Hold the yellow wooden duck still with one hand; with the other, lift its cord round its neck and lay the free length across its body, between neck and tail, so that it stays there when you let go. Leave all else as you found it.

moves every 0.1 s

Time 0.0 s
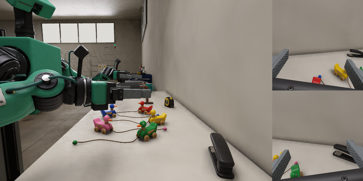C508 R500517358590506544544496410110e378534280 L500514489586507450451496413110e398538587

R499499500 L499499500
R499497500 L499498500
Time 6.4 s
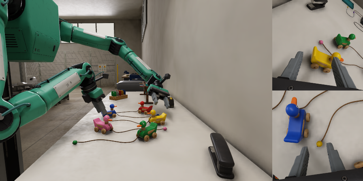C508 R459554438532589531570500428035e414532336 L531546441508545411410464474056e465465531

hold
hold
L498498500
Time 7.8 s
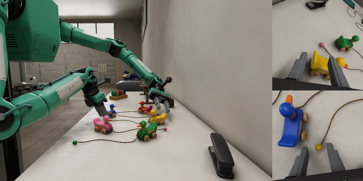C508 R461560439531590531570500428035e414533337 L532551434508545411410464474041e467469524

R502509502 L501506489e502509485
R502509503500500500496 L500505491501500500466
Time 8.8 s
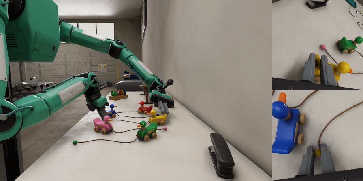C508 R462564440531590530570500428013e414533337 L533553430507546411410464474011e467471520

hold
hold
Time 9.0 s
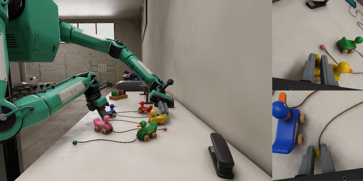C508 R462564440531590530570500428013e414533337 L533553430507546411410464474011e467471520

R501492499
R504482498e507499503
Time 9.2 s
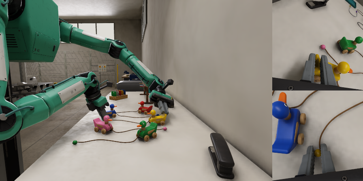C508 R463563440531590530570500428013e415533337 L533553430507546411410464474011e467471520

R510473497499500501500e513497505
R516468497499501501500e520496507
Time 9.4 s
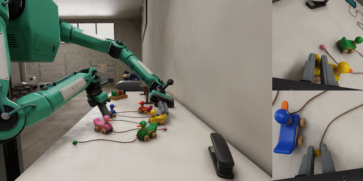C508 R464558439530590530570500428013e417532338 L533553430507546411410464474011e467471520

R524466497e525494509
R529467498499502499500e535488505
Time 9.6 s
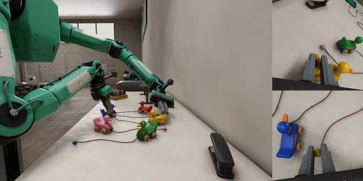C508 R470551438530591529569500428013e422531340 L533553430507546411410464474011e467471520

R533469498e542481502
R535472499499502499500
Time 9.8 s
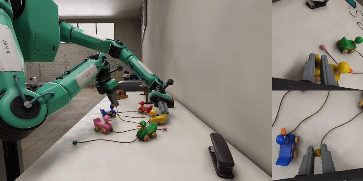C508 R477544438532591528568499427013e431527340 L533553430507546411410464474011e467471520

R536474499500502499500
R537475500500503498500e531482505
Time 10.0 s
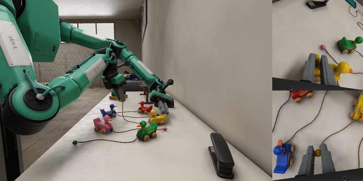C508 R485538438533590528567498426013e437524342 L533553430507546411410464474011e467471520

R538477499500503498500e535476502
R539478499500503498500
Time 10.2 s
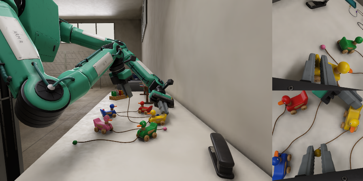C508 R493533438535590527565497424013e445519342 L533553430507546411410464474011e467471520

R539480498500504499500
R539481498500505499500
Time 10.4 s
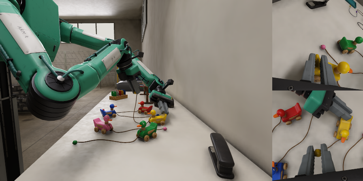C508 R502529437536590526563497422013e450516343 L533553430507546411410464474011e467471520

R541483497500506499500
R541485496500507499500e516489512
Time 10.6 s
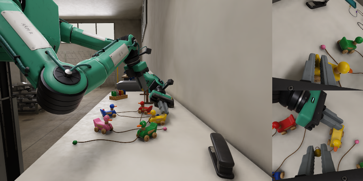C508 R511526436537590524560497420013e454513345 L533553430507546411410464474011e467471520

R540490492500508499500e512491510
R538495487500509499500e510492505
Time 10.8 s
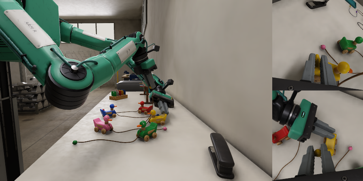C508 R520523435539590522555497416013e457511348 L533553430507546411410464474011e467471520

R533500480500509499500e505494498
R528505472500508499500
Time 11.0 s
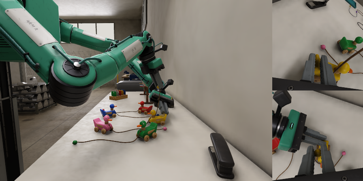C508 R527523431540589519549496413013e458509347 L533553430507546411410464474011e467471520

R522510466500507499500
R518513463500506499500
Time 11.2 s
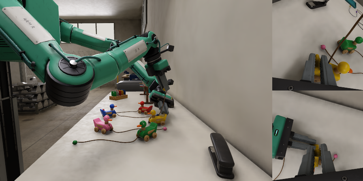C508 R533526423542589517544496410013e457509343 L533553430507546411410464474011e467471520

R516517462500505500500
R515520461500505500500
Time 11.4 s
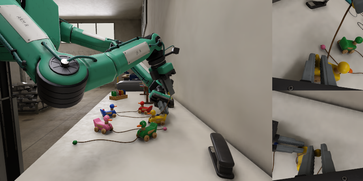C508 R536529415542589515541496409013e455508339 L533553430507546411410464474011e467471520

R515523462501505500500e488504484
R515525465501505500500e489505488
